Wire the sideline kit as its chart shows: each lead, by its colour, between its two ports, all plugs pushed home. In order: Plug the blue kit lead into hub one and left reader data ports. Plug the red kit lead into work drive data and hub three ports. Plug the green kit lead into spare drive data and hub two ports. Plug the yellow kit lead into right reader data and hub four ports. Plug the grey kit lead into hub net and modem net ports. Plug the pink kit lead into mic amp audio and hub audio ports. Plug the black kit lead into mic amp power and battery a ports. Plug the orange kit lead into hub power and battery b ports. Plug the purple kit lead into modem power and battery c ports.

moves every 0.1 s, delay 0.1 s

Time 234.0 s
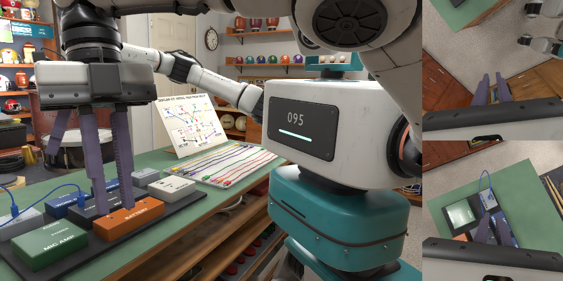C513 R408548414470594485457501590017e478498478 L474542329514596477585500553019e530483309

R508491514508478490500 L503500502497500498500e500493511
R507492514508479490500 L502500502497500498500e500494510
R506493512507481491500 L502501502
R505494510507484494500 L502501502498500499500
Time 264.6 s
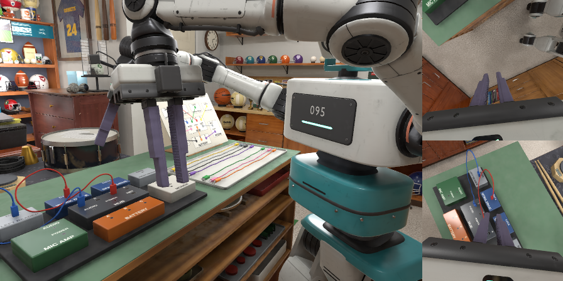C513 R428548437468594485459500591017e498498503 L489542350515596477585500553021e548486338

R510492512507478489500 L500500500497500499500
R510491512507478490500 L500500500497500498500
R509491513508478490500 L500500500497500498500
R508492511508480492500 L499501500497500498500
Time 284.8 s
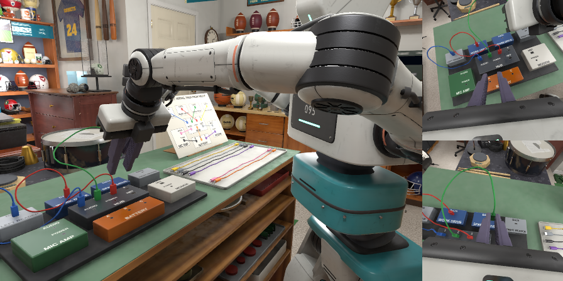C513 R431562451442568544560499580011e505494485 L455553397467585540578501563026e537498325

R484537502507499511500e489527486 L530486468482513487500
R492533503504499507500e491525494 L530486468482513488500
R497520502502500504500e495516498 L530487467481513489500
L529487467481513490500
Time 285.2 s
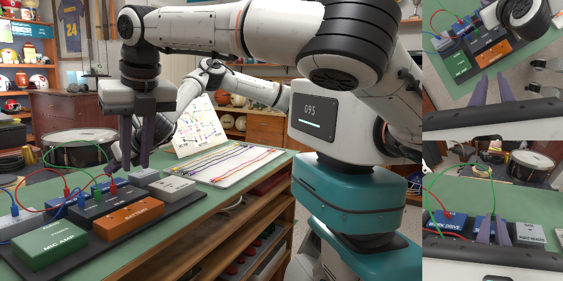C513 R426575452434558548559500581011e502503480 L466547385486596523587501549026e538493328

L525488470482512491500
L521490476485509493500
L512495486491505496500
hold
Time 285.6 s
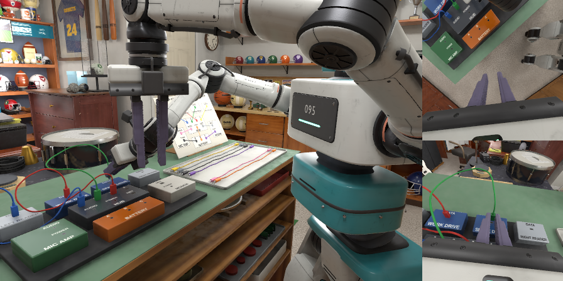C513 R426575452434557549560500580011e501504480 L476542374499600502594500535026e539487332

hold
hold
hold
hold
hold
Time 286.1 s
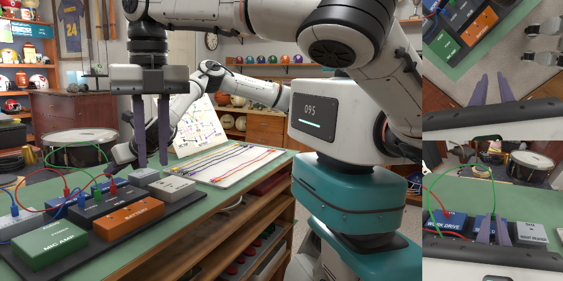C513 R426575452434557549560500580011e501504480 L477542373500600500594500535026e539487332

L500501500
hold
hold
hold
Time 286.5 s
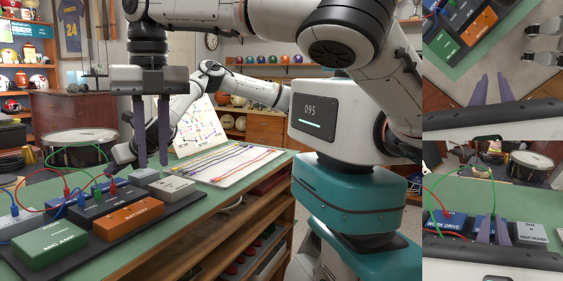C513 R426575452434557549560500580011e501504480 L477543373500600500594500535026e539487332

R500502500
R500504501
R500505501
R500506500
R500506500501500499500
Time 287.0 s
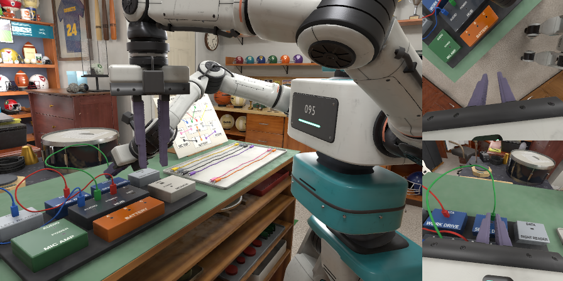C513 R426577452434557549560500580011e501505480 L477543373500600500594500535026e539487332

R500506500
R500505500
R500506500
R500508501
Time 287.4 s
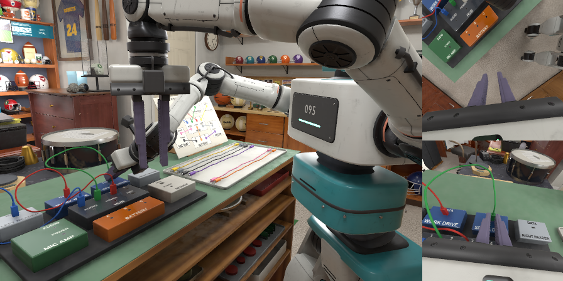C513 R426579452434557549560499580011e501506479 L477542373500600500594500535026e539487332

R500510501
R500511501
R500513501
R500511501e498509504
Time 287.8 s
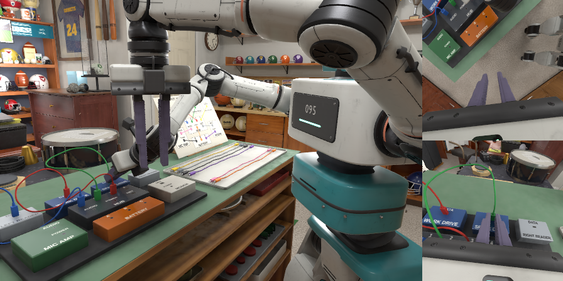C513 R426580452434556549560500580011e501508478 L477542373500600500594500535026e539487332

hold
hold
R500506501 L498501499499501500493
R500501501499499498515 L497501498498501500500
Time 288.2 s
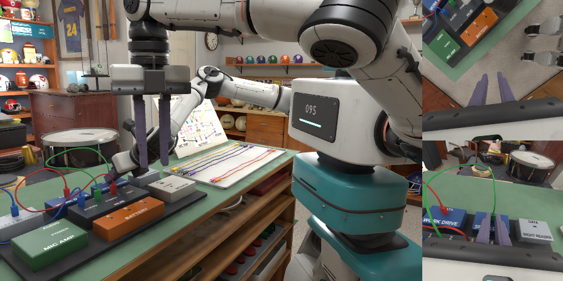C513 R426580452433556550560500580011e500509479 L477542373500600500594500535026e539487332

R500500501499499498513 L497500498497500499500
R501499500 L497499497496500499500
R506492497 L497500496496500500500
R512484491 L497500497497500500500
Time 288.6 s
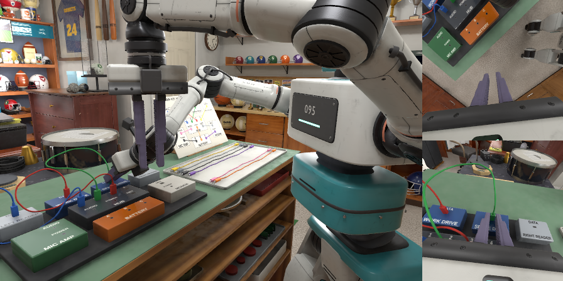C513 R427580452434557549559499581025e501507480 L476543372501600495594501534019e538487335

R515473488 L497500496497500500500
R515465487 L497500496497500500500
R512462492498496497500 L497500497497500500500
R507465498497491495500 L497500497496500500500
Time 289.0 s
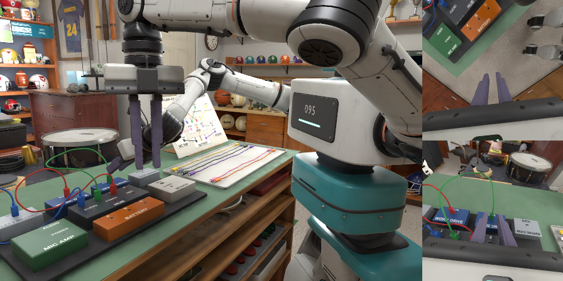C513 R432569448434557548559500581024e502501480 L475543370501600491594502534019e537486336

R500473504496486492500 L497500497496501500500
R495481508495482489493 L497500497497501500500
R493485510495480487500 L497501496497500500500
R493487511496479487500e513496541 L497500496497500500500
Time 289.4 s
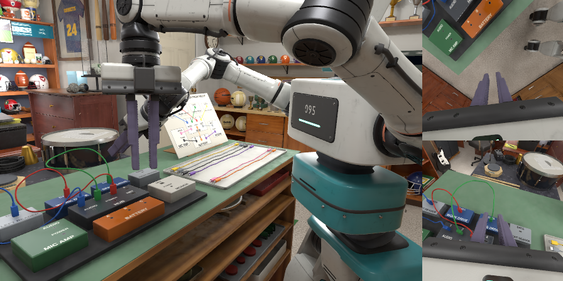C513 R433557449433568531541499591024e506493495 L473543369501599486594503533019e536486339

R493487510497479487500 L497500497497500500500
R493486510497479487500 L497500497496500500500
R492487510499479486500 L497501496496500500500
R492487511500478486500 L497500496497500500500
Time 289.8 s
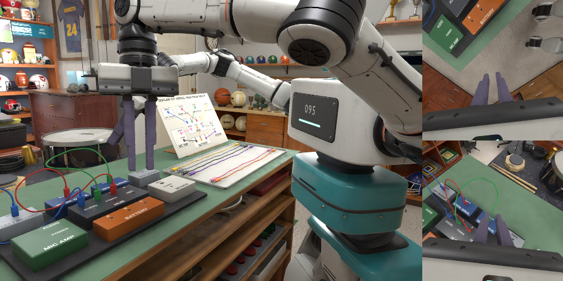C513 R430551453442581508511498599017e511493510 L472543367501598481594505533019e535486341

R493487510502478487500 L497500496497500499500
R493487510503479487500 L497500497497500499500
R494489509503481488500 L497500497497500500500
R495491506503485491500 L498500497497500500500
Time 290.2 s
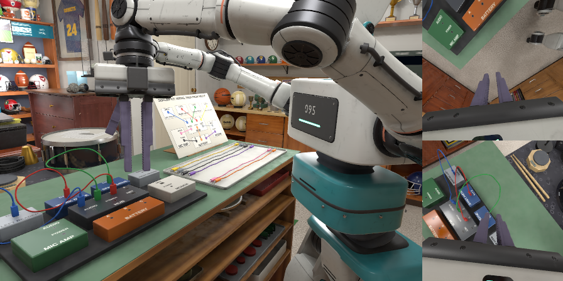C513 R427545458460592494478497598017e510495510 L471543366502597477594505533019e534487344

R498495503502491496500 L499500498
hold
hold
hold
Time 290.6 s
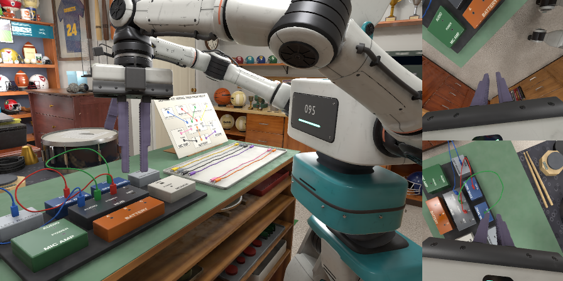C513 R426543459469595491464497593017e508496505 L470543365503597474594506533019e533487345

B499500499
B493500492
B482500480
R501498502500500500500 L501498502 B468501466
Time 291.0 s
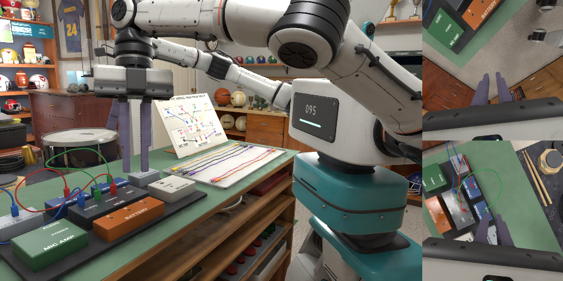C513 R428543462469595492466496594017e510496507 L471543367502597474595506531019e534487346

R502498503 B456502454
L502499502 B447503444
R502499501 B441503438
B438503434
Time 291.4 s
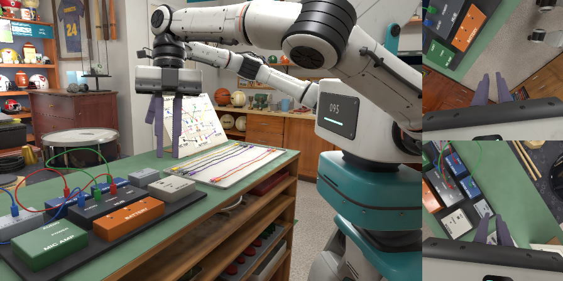C513 R455543490468595497480497598017e538496519 L483543389499597474598506517019e541487358

L501499500 B438504434
B441504437
B448503444
B457502453
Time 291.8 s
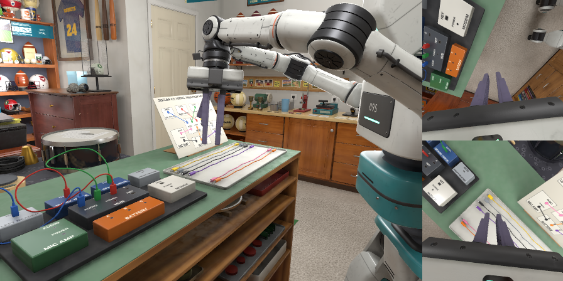C513 R502542521468595503501497600017e595496534 L508542417493597475600506495019e559487375

B467501465
R498501499 L498501499 B480501478
R498501498 B494500490
R496502498 L497502498 B508500490
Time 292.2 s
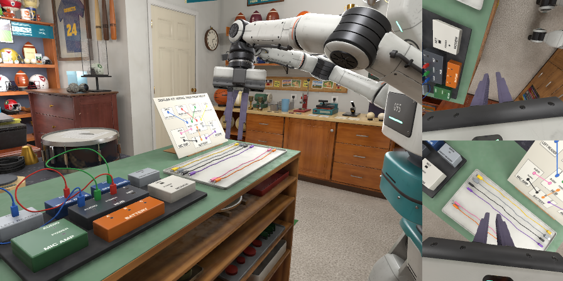C513 R519542530468594506509497600017e612496535 L518542425491597476599507488019e565487379

B521499478
R499502503 L499501502 B534499461
B544498447
R500502503 L499501503 B552497438
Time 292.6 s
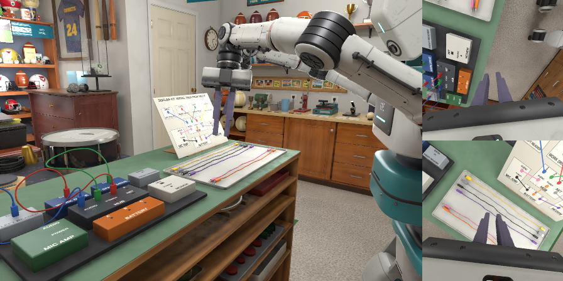C513 R518542548469595510519496598017e611496543 L505542444488597477597506477019e548487394

B557496432
R501500501 B560496430
B558496431
B553497437
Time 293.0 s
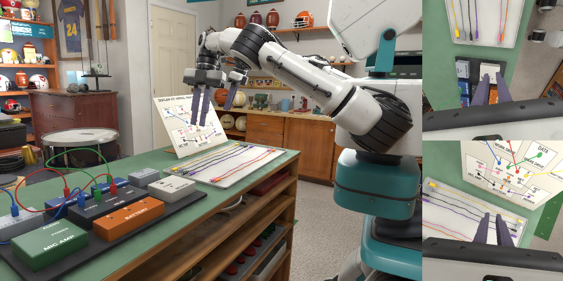C513 R522543580471595515537497593017e613496556 L490543480485597479591506460019e527487419

B545498446
R500499498 B535498458
B523499472
L501499498 B510500488
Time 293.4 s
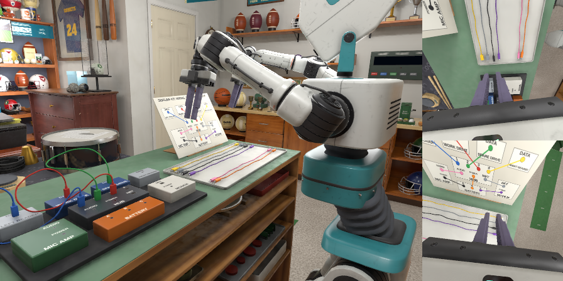C513 R530543606474595519550497586017e617496569 L483543512482597481584506447019e509487448

R499498498 L500499497
hold
hold
hold
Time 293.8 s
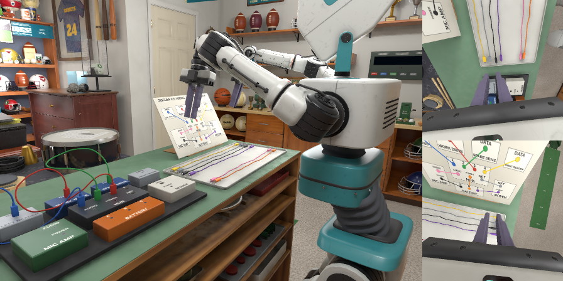C513 R530542606474595519551497586017e617496570 L483543513481597482584506446019e507487451

hold
hold
R501506501498494497500 L498506500499500501500
R503512502497487493500 L496512500498500502500
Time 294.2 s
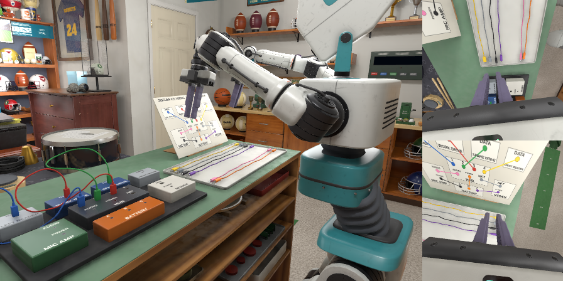C513 R530542607474595519550496586017e617496570 L483543513481597482584506446019e507487451

R505517500496483489500 L494517501497500503500
R509519497496481488500 L493518501497500504500
R514520493497480487500 L492519500496500505500
R518520491498480486500 L492519500496499504500
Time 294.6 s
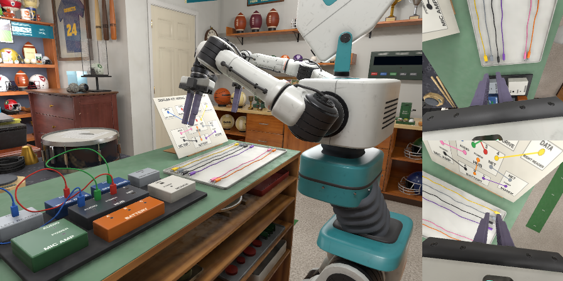C513 R533550606487599508525496597017e609499568 L480550513476595478584508446019e506489454

R518520491499479486500 L493519501497499504500
R516519493500479487500 L493519501497500504500
R514519495501480486500 L493520500497500504500
R511520498501480486500 L492519500497500504500
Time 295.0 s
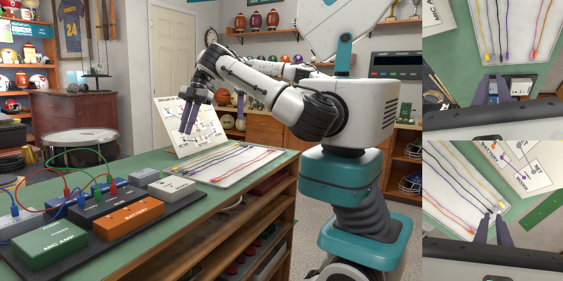C513 R541559603505600506493494600017e605502568 L477559513471592472583510446019e507494457

R508520502503480487500 L492519500496500504500
R506520504504480487500 L493519501496499505500
R503519507505480488500 L494519501497499505500
R500519509506480488500 L493519501497500504500
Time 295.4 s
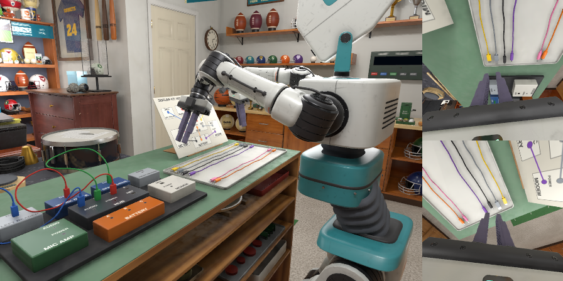C513 R544568605523596517458494591017e598507565 L474568514465587466583513446019e508500462

R497520511507480488500 L492519500497500504500
R493520513508480489500 L492519500497499504500
R490519515509480490500 L493519500497499504500
R488518516510481491500 L493519501496500504500
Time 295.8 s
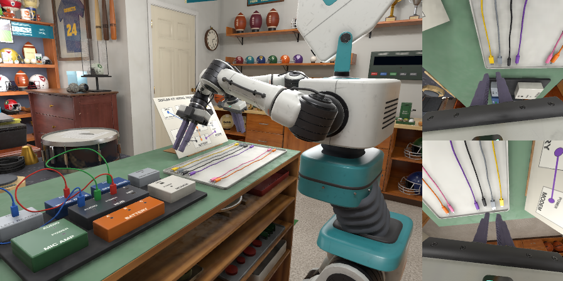C513 R542576609530589534435493576017e593511562 L471575513461584462583514446019e509504465

R489517514509483493500 L494517501497500504500
R490514511507485495500 L495514500498500503500
R494508506505491497500 L497507500499500502500
hold
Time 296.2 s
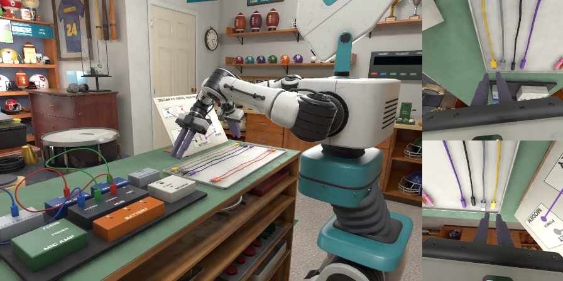C513 R537583615528581552418492556017e590515560 L468582514457580458583516446019e511511470

L500500500
hold
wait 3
L500499500
hold
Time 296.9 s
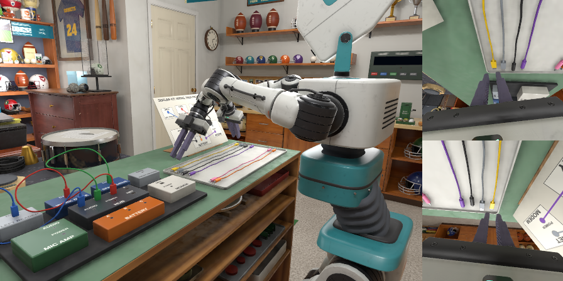C513 R537583615528581552418492556017e590515560 L468582514457580458582516446019e511511470

hold
hold
R501507500500501501500 L500507499500499500500
R501514500501502502500 L500515498
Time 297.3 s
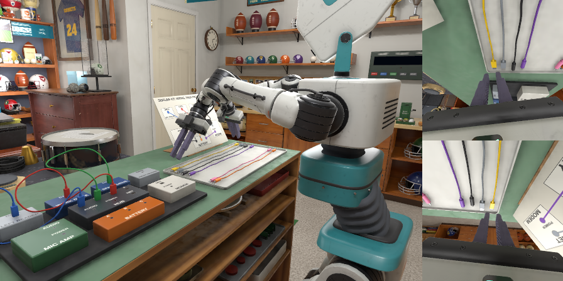C513 R537583615528581552418492556017e590515560 L468582513457580458583516446019e511511470

R501517500502503502500 L500518499499499500500
R501516500501502502500 L499515499
R501513500 L500512500
R501510501 L500510500
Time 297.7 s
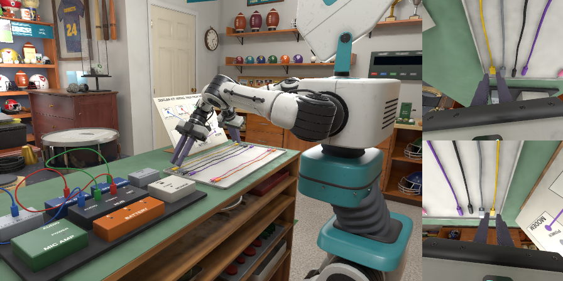C513 R538590615527581553420489559017e590518561 L468589513458580457583515447019e511515471

R500508500 L500508500
R499506500 L500507500
hold
R500501500 L500501500
